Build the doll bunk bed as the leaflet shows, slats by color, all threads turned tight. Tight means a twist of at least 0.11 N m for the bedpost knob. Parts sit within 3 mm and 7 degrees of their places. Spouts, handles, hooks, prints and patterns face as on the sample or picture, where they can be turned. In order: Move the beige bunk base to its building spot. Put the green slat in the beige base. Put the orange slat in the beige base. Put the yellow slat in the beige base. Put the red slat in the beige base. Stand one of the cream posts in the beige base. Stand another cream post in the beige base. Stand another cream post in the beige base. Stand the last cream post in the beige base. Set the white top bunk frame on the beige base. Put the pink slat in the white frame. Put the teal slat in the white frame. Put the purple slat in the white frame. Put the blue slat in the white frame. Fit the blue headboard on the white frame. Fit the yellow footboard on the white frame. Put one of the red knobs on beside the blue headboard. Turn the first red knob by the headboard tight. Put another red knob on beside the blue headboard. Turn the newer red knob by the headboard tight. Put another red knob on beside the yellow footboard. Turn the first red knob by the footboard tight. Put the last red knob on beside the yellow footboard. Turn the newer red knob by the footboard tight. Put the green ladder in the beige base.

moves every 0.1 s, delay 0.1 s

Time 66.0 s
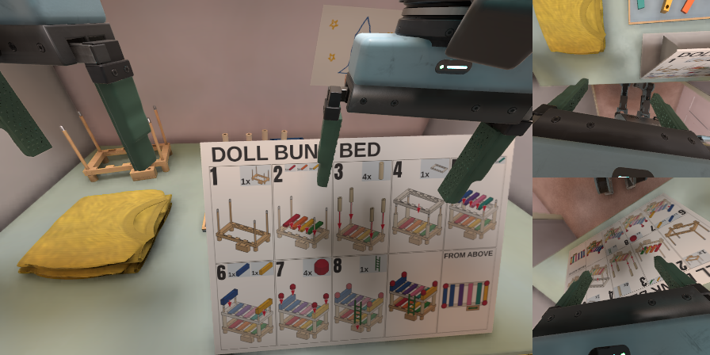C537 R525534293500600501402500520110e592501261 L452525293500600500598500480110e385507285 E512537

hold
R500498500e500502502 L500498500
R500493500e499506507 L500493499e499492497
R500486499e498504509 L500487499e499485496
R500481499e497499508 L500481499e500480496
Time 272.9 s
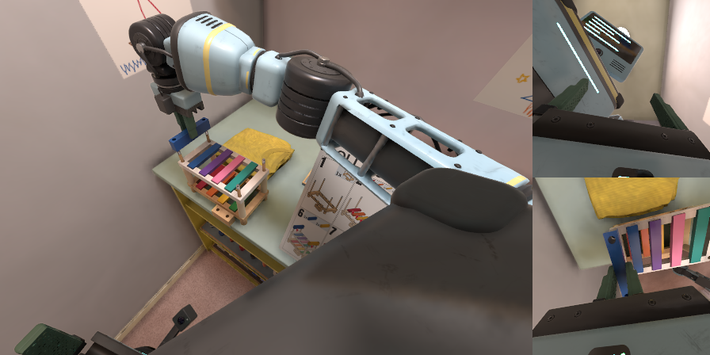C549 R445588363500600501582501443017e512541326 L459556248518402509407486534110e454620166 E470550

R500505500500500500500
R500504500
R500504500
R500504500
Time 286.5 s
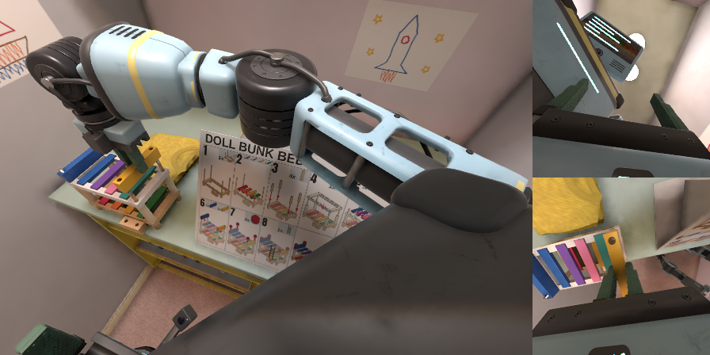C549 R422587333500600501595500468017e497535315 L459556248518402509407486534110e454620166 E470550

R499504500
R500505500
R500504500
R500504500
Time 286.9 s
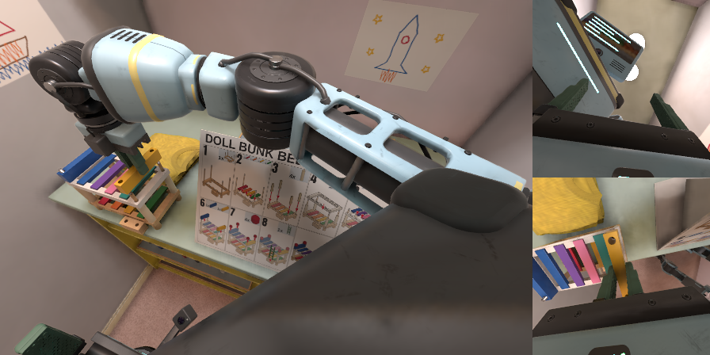C549 R422589333500600501595500468017e497536315 L459556248518402509407486534110e454620166 E470550

R500505500
R500505500
R500504500
R500504500
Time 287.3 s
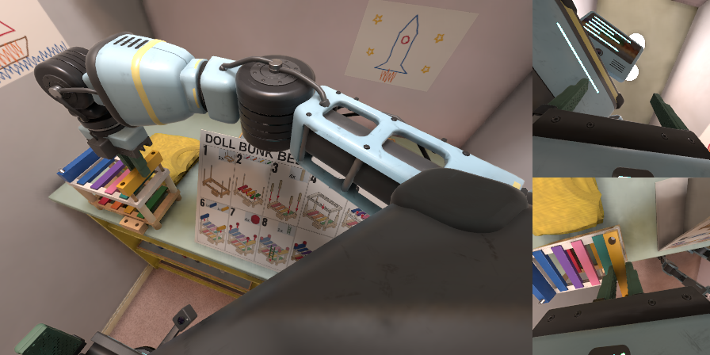C549 R422591333500600501595500468017e497537315 L459556248518402509407486534110e454620166 E470550

R500505500
R500505500
R500504500
hold
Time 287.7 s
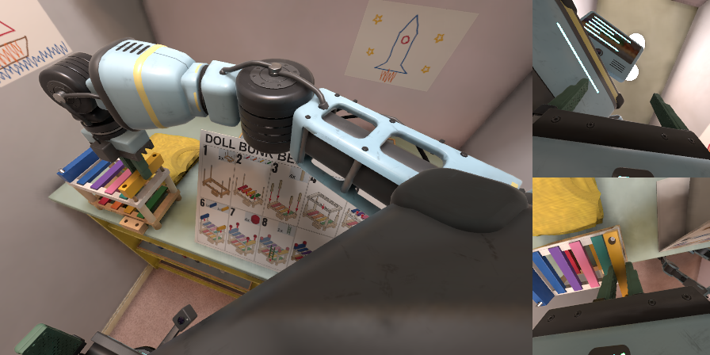C549 R422593333500600501595500468017e497538315 L459556248518402509407486534110e454620166 E470550

hold
hold
R500507500
R500514500
R500515500
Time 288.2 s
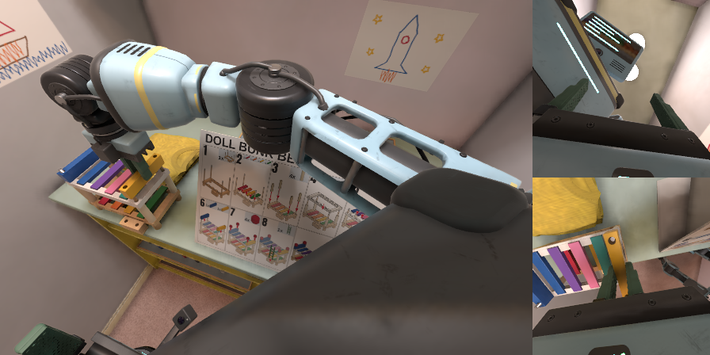C549 R422595333500600501595500468017e497540315 L459556248518402509407486534110e454620166 E470550

R500510500
R500505500
hold
hold
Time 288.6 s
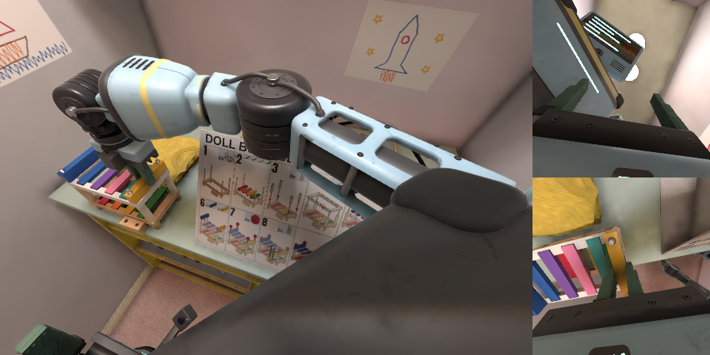C549 R422599333500600501595500468017e497541315 L459556248518402509407486534110e454620166 E470550

R500501500500500500510
R500501500500500500509
R500500500
hold
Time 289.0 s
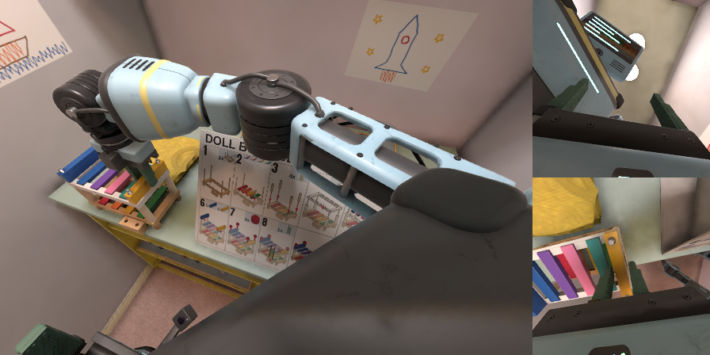C549 R422599333500600501595500468027e497541315 L459556248518402509407486534110e454620166 E470550

hold
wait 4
R500488500
R501474501
R506462506500498500500
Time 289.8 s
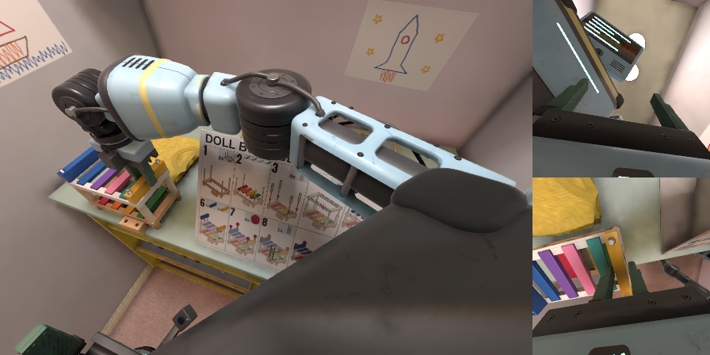C549 R422595333500600501595501468026e497538315 L459556248518402509407486534110e454620166 E470550

R512459512500496500516
R524468524500492500500
R535483534500489500500
R541500541500488500500e535496525
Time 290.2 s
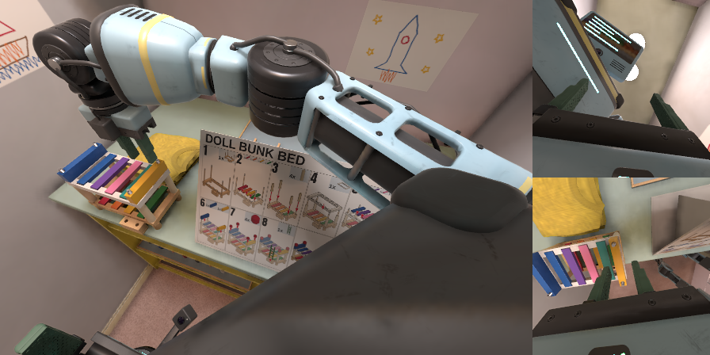C549 R430581341500600501597501477042e506531322 L459556248518402509407486534110e454620166 E470550

R542512542500487499500
R542518542500487499500
R542520540500487500500
R545521538500487500500
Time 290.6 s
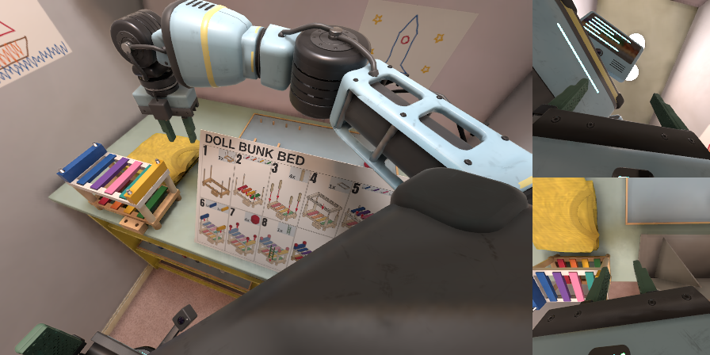C549 R448586359500600501600500496042e521534330 L459556248518402509407486534110e454620166 E470550

R548521533500486500500
R551522526500485500500
R554523519500484500500
R556524510500484500500
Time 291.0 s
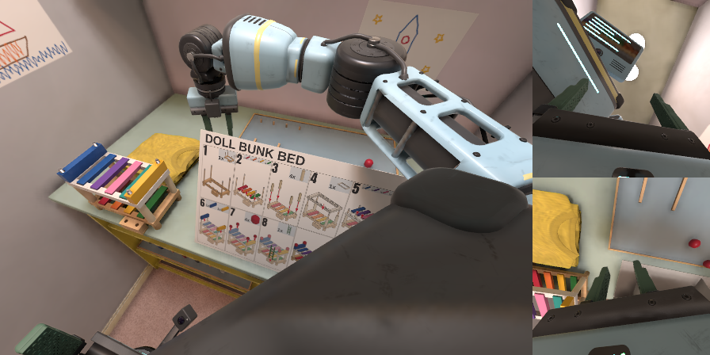C549 R469595372500600501598500517042e540539336 L459556248518402509407486534110e454620166 E470550

R557524501500485500500
R556522491500485500500
R555522483500485500500
R553521477500486500500
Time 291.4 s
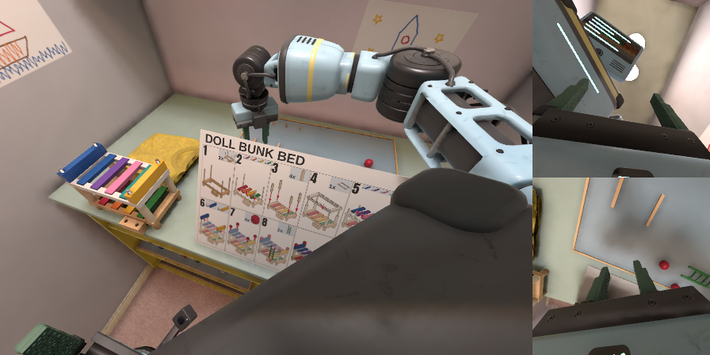C549 R493605371500600502592499540042e566543337 L459556248518402509407486534110e454620166 E470550

R552521472499487500500e555503487
R551519470499487500500
R550519469499487500500
R550520469500487499500
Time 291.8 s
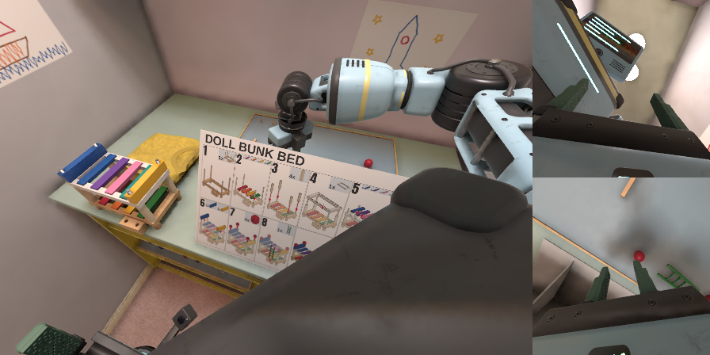C549 R516614359499600501582500557042e589545330 L459556248518402509407486534110e454620166 E470550

R547518472500488499500
R536514478499491500500
R525509485499494500500
R513505492
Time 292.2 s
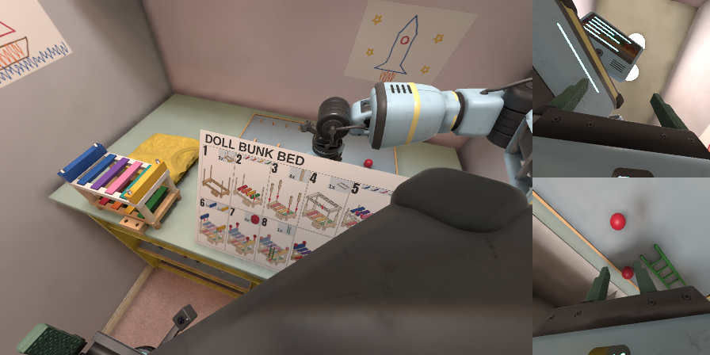C549 R534621348500600501572500570042e604546321 L459556248518402509407486534110e454620166 E470550

R504502497500499500500
hold
hold
hold
R504505496
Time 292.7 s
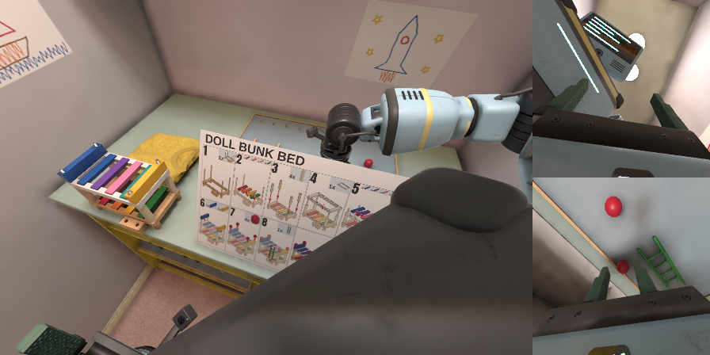C549 R536622347500600501571500571042e605546321 L459556248518402509407486534110e454620166 E470550

R507511493500499500500
R507516493
R503517496500499500500
R501515498
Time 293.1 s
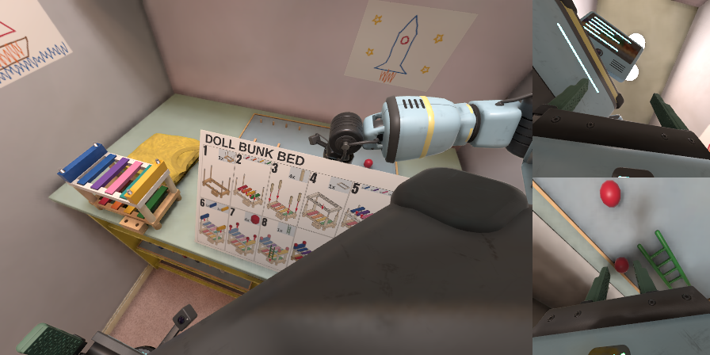C549 R538628344500600501570500572042e607548319 L459556248518402509407486534110e454620166 E470550

R500512499
R500508500
R500505500
hold
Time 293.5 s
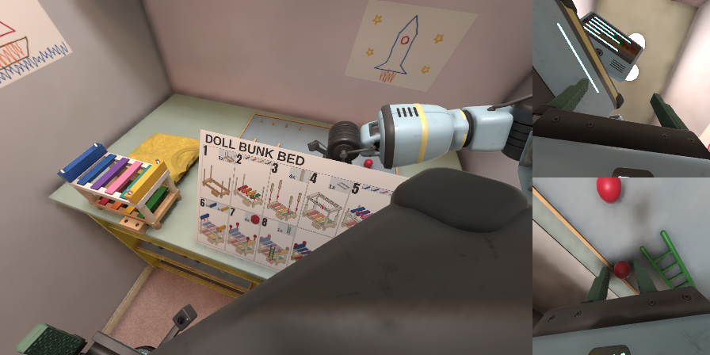C549 R538632344500600501570500572042e606549320 L459556248518402509407486534110e454620166 E470550

hold
R500499500500500500460
R500499500500500500460
R500500500500500500466
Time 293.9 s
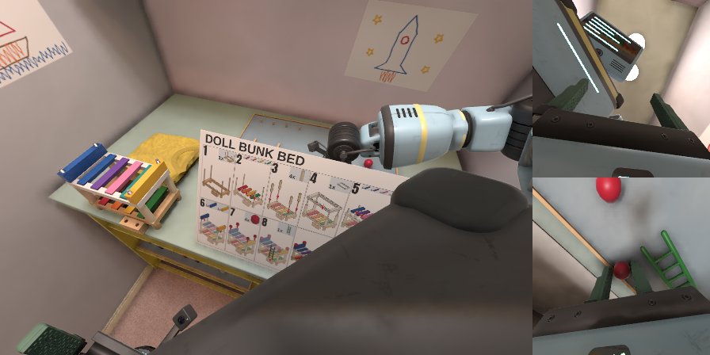C549 R538632344500600501570500572026e606549320 L459556248518402509407486534110e454620166 E470550

hold
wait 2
R500487500
R500473500
R499457500e507485496
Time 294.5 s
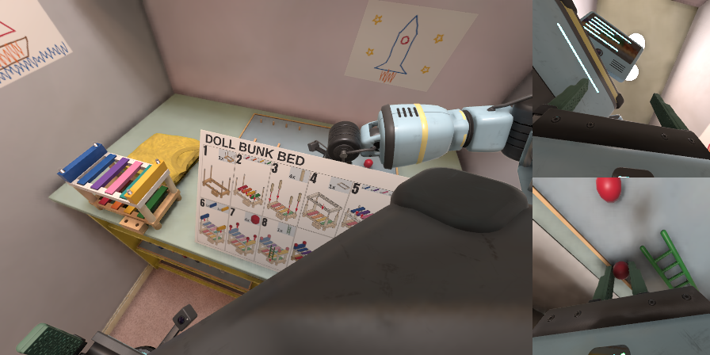C549 R538628344500600501570500572026e607547319 L459556248518402509407486534110e454620166 E470550

R499446500
R500439500
R500438500
R500440500
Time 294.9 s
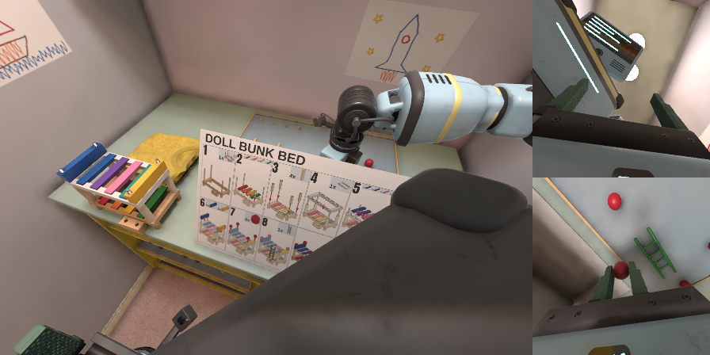C549 R538604344499600501570500572026e610541316 L459556248518402509407486534110e454620166 E470550

R500444500
R500456500
R499470500
R499484500
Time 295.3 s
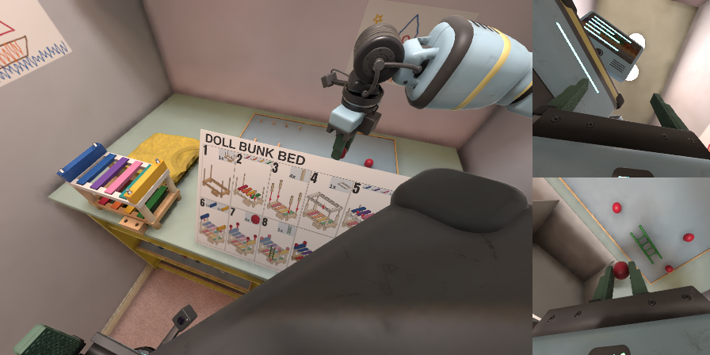C549 R538583344499600501570500572026e610537317 L459556248518402509407486534110e454620166 E470550

R500495501
hold
hold
hold
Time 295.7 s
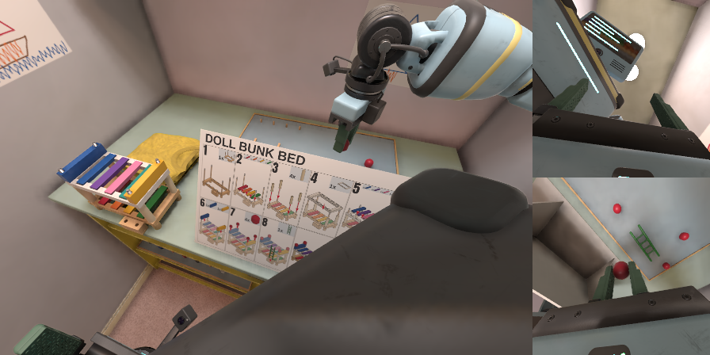C549 R538580344499600501570500572026e610536317 L459556248518402509407486534110e454620166 E470550

hold
B501501500
B504505499
B507510497
B511514494
B515519493
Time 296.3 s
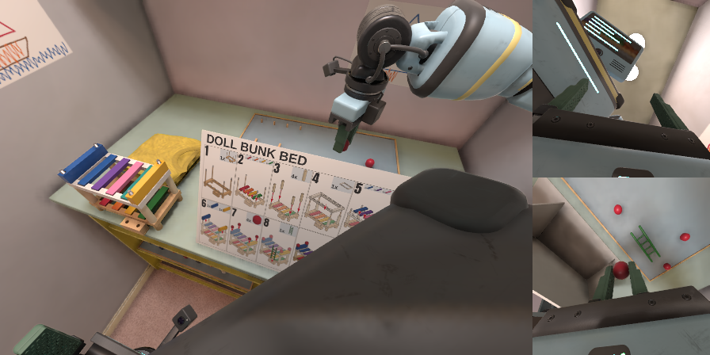C549 R538580344499600501570500572026e608536317 L459556247518402509407486534110e453620166 E470550

B518523492
B521527491
B524531489
B526533488
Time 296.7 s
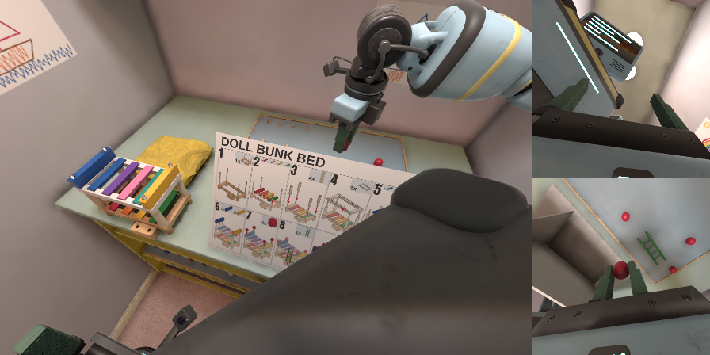C549 R538580344499600501570500572026e608536317 L459556248518402509407486534110e452620167 E470550

B527535488
B528536487
B529537487
B529537487
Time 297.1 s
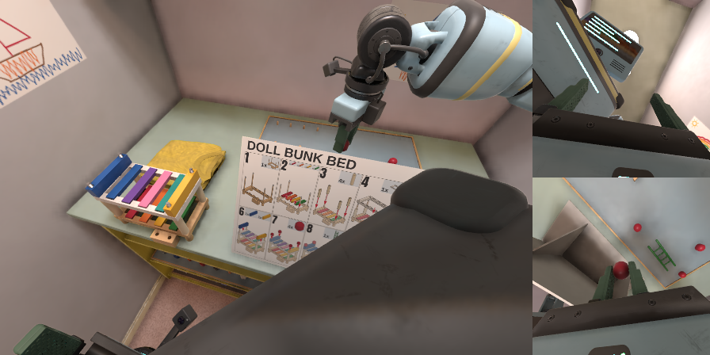C549 R538580344499600501570500572026e607536317 L459556248518402509407486534110e452620167 E470550

B529536487
B528534487
B526532488
B523530490
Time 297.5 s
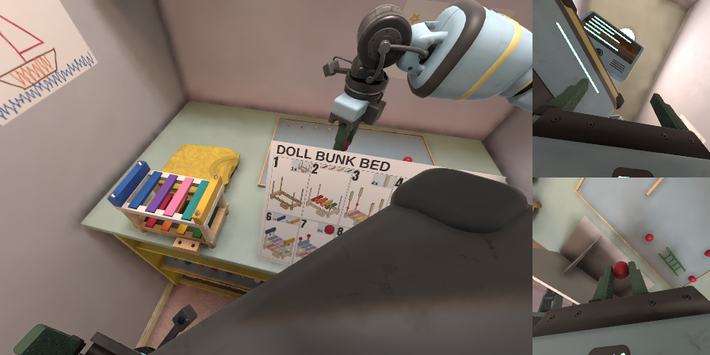C549 R538580344499600501570500572026e608536317 L459556248518402509407486534110e452620167 E470550

B520527491
B518524492
B515519493
B511514495
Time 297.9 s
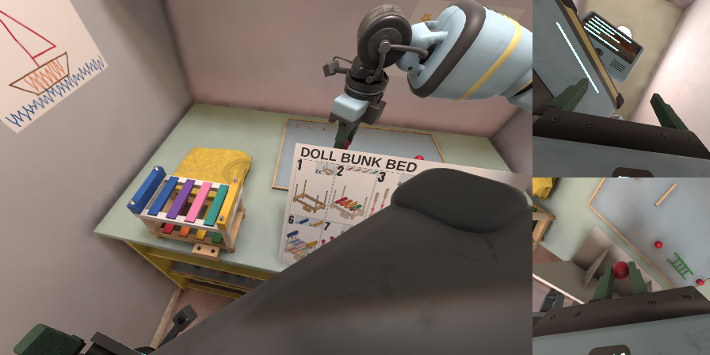C549 R538580344500600501570500572026e609536317 L459556248518402509407486534110e453620167 E470550

B507509496
B503505498
hold
hold
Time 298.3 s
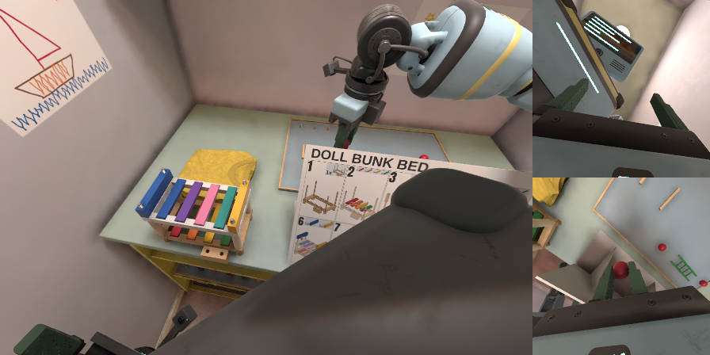C549 R538580344500600501570500572026e610536317 L459556248518402509407486534110e455620166 E470550

hold
hold
hold
hold
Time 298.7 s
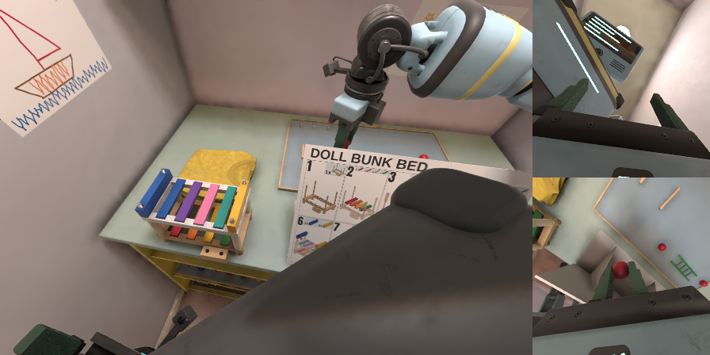C549 R538580344499600501570500572026e610536317 L459556248518402509407486534110e454620166 E470550

hold
R487500502500493500500
R471500505500484500500
R454501508500475500500
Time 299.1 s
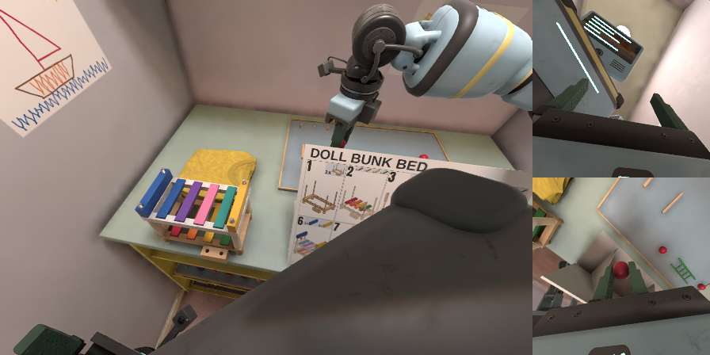C549 R532580345499600500561500579026e605536321 L459556248518402509407486534110e454620166 E470550

R442502510500469500500
R436502511500466500500
R435502510501466500500e441496525
R435502507501465501500e441494519
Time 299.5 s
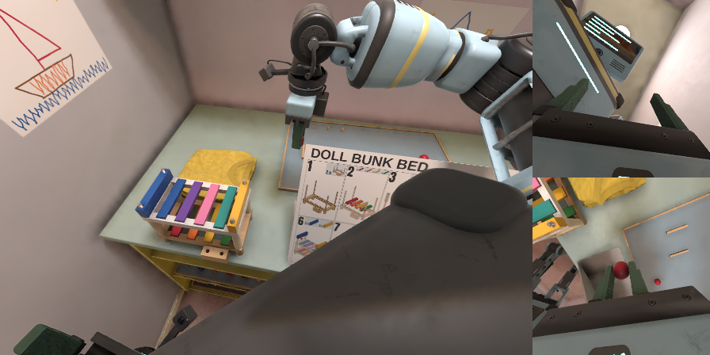C549 R506581349500600500517500598026e581534333 L459556248518402509407486534110e455620166 E470550

R435502503501464501500
R435502499500464500500
R435503495500464500500
R435503491500464501500
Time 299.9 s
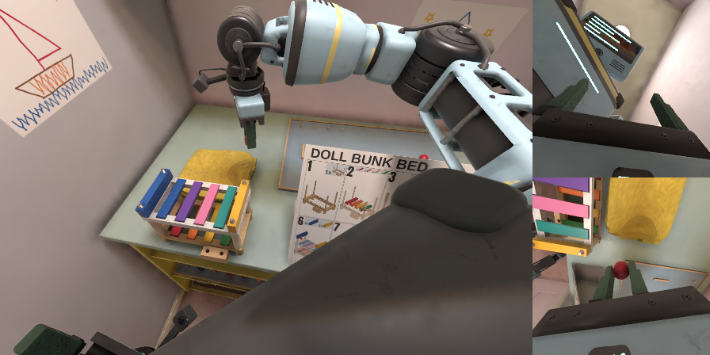C549 R478582349500600500464500593026e554534337 L459556248518402509407486534110e455620166 E470550

R436502487501465501500
R437501484501465501500
R438502482500465500500
R440503482500466500500
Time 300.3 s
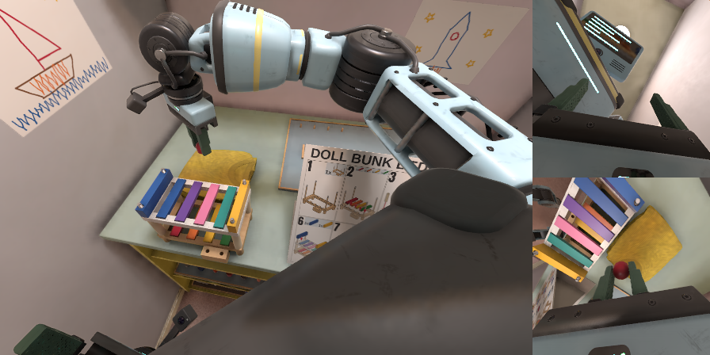C549 R451583342500600500422500563026e527534333 L459556248518402509407486534110e455620166 E470550

R445505483501469501500
R463511489501479501500
R483516496500490501500
R495512501500497501500
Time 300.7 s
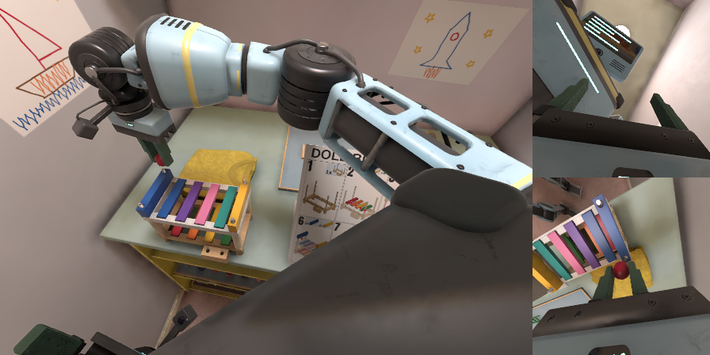C549 R434587337500600501406500535026e510537325 L459556248518402509407486534110e455620166 E470550

hold
R500500500
hold
hold
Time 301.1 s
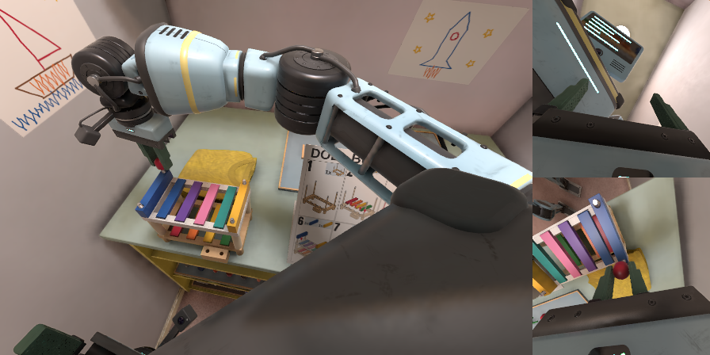C549 R434589337499600501406499534026e510537325 L459556248518402509407486534110e454620166 E470550

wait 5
R499501500
R497502500
R496503500
R497504500
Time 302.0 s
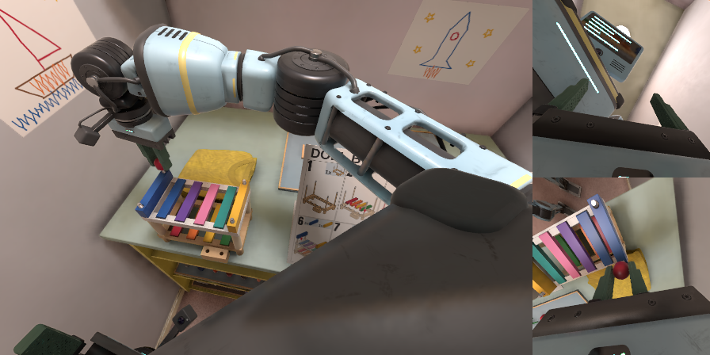C549 R433589337499600501406499534026e509538324 L459556248518402509407486534110e454620166 E470550

R499504500
R500505500
R500505500
R500505500
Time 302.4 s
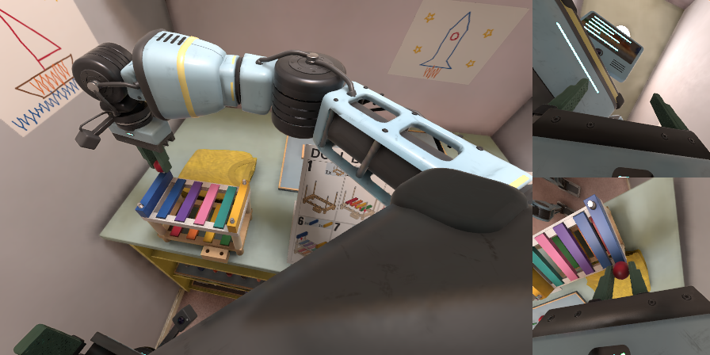C549 R432591337499600501406499534026e509539324 L459556248518402509407486534110e454620166 E470550

R500504500
hold
hold
R500503500500516500500
R500503500500533500500
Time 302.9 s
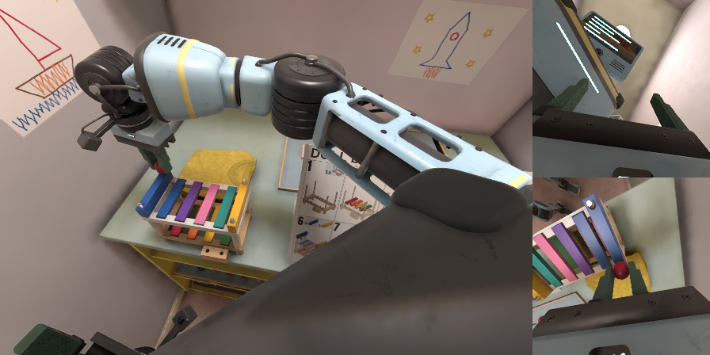C549 R432592337499600501407499536026e509539324 L459556248518402509407486534110e454620166 E470550

R500503500500545500500
R501503500500552500500
R501503500500556500500
R500503500499556500500
